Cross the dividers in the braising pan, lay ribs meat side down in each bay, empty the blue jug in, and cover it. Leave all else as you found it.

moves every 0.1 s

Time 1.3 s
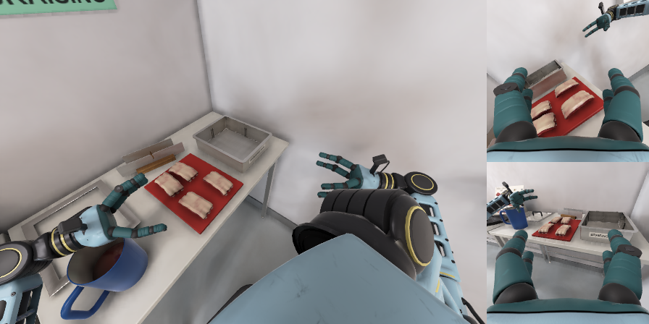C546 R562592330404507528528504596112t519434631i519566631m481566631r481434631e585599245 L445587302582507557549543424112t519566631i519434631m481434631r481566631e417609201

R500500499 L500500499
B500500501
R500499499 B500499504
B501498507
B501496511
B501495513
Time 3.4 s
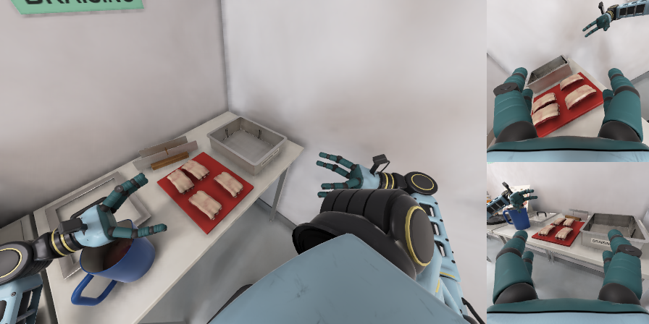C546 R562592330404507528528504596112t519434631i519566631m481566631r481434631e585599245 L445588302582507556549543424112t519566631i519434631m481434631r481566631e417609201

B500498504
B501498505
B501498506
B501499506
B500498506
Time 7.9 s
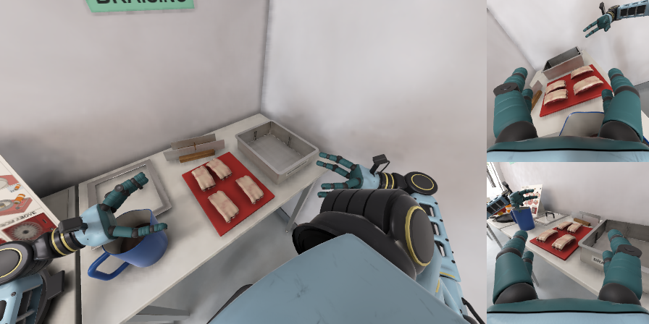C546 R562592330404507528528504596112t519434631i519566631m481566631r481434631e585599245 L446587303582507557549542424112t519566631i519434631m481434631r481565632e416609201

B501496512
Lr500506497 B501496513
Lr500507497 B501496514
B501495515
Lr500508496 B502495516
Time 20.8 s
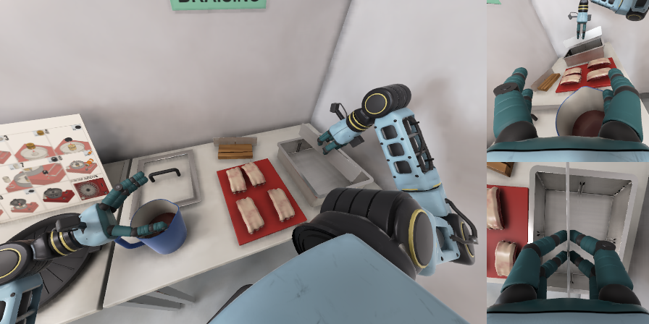C546 R574592361483592534591501541000t519494630i519507631m481506631r481494630e602587282 L446586302582505557551539423112t519566631i519434631m481434631r481566631e417609201

R518507492500508499500
R508504495500504499500
Lr500504498
Rt500520488i500468476
hold
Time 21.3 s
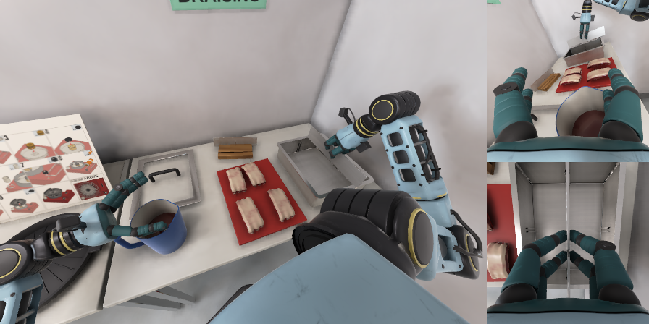C546 R581595358487593536595501532000t519494630i519507631m481506631r481494630e601589278 L446586302582505557551539423112t519566631i519434631m481434631r481566631e417609201

hold
R499499501499500499500
R497501505498501497500
R495504509496501497500
R494507512496501497500 Lr500504499
R495509512497500498500
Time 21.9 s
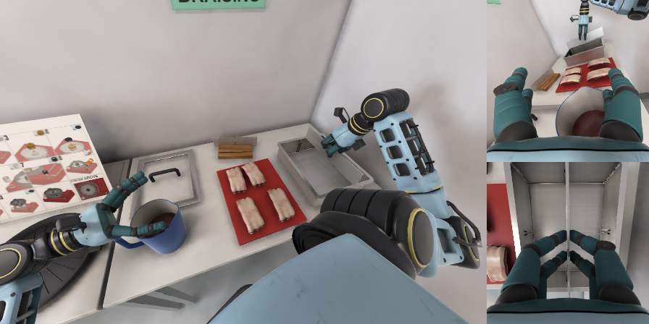C546 R579597361491594532595499531000t519494630i519507631m481506631r481494630e602587282 L446586302582505557551539423112t519566631i519434631m481434631r481566631e417609201

R496511509497500499500
R497512505
R498512503499500499500
R499510502
R499507502
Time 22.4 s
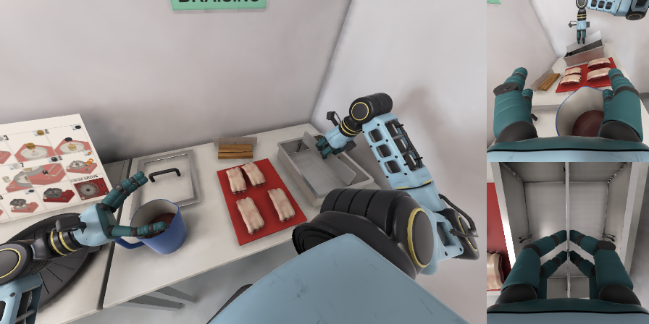C546 R578602365492595529595499531000t519494630i519507631m481506631r481494630e603586284 L446586302582505557551539423112t519566631i519434631m481434631r481566631e417609201

R498504502
R498502502501500501500
R499503501502500501500
R500504499504500501500
R500506497504500501500 Lr500503498
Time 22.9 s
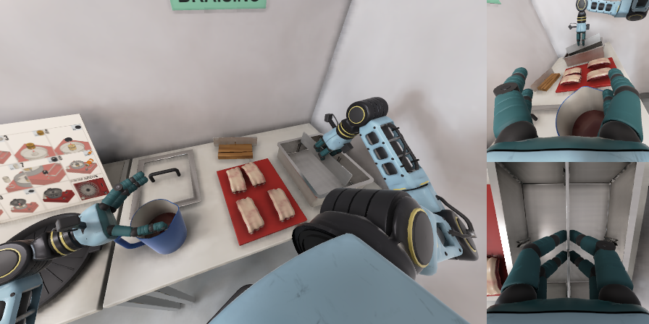C546 R578605366491595530595499531000t519494630i519507631m481506631r481494630e602587283 L446586302582505557551539423112t519566631i519434631m481434631r481566631e417609201

R500507496504500501500
R500510496503500501500e499504487
R501513497502500501500
R500517497
R500522498
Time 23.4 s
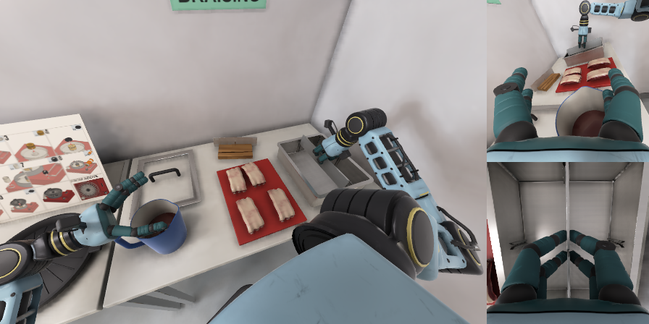C546 R578611365490593535595499531000t519494630i519507631m481506631r481494630e601589278 L446586302582505557551539423112t519566631i519434631m481434631r481566631e417609201

R500524498
R500525498
R500522498
R500516498
R500509498
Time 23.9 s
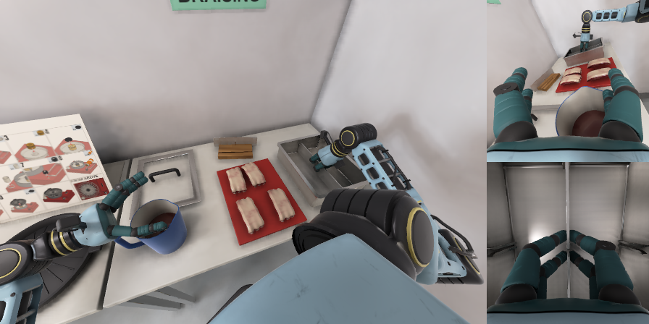C546 R578622365490593535595499531000t519494630i519506631m481506631r481494630e600592274 L446586302582505557551539423112t519566631i519434631m481434631r481566631e417609201

hold
hold
Rt500519489i500469477m500470478r500530479
R500500499t500509496i500483491m500484492r500516492
Rt500499500i500501500m500501500r500499500 Lr500504499
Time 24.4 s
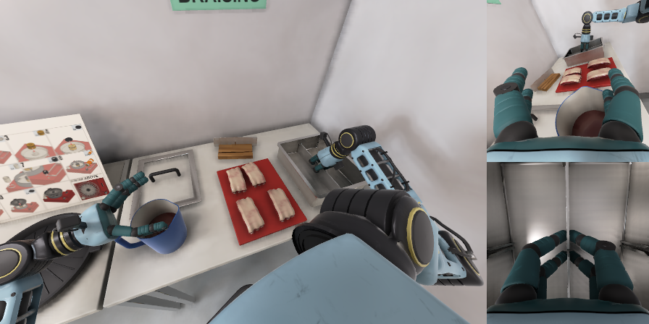C546 R578622365490593535595499531000t519494630i519507631m481507631r481494630e599592274 L446586303582505557551539423112t519566631i519434631m481434631r481566631e417609201

R500499499t500498500i500502500m500502500r500498500
R500497499t500496500i500504500m500504500r500496500
R500490499t500491500i500510500m500510500r500491500
R499479499t500490500i500510500r500490500
R499463499501500500500t500494500i500507500r500493500e506491510
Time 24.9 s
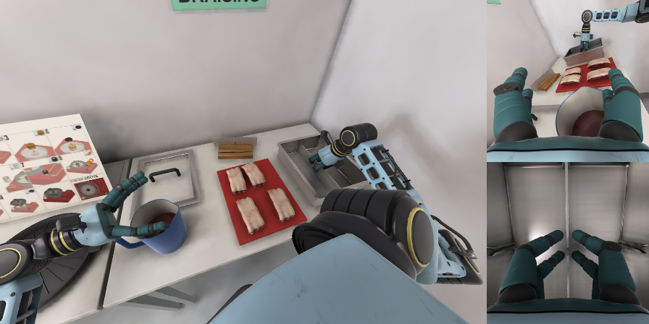C546 R578621365490593535595499531011t519486631i519514631m481514631r481487631e600592275 L446586303582505557551539423112t519566631i519434631m481434631r481566631e417609201

R497451499i500502500r500497500
R489446498502498503500m500501500
R476448498502495506500
R459462497504491510500
R446476496505488513500e495504513
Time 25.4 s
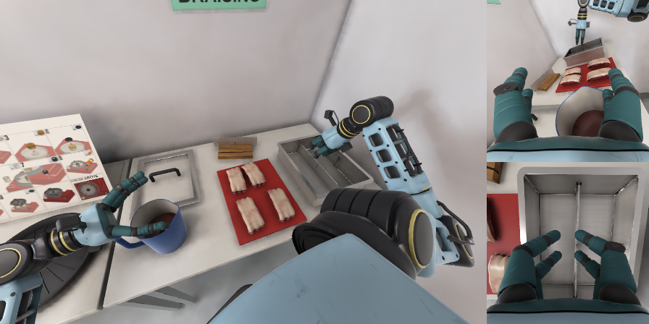C546 R573600365485592537594502534019t519482631i519518631m481518631r481482631e601589283 L446586303582505557551539423112t519566631i519434631m481434631r481566631e417609201

R439488494506487515500e493508507
R436492494506486516500
R435493494506486516500 Lr500503498
R435494495506486516500
R435494495506486516500
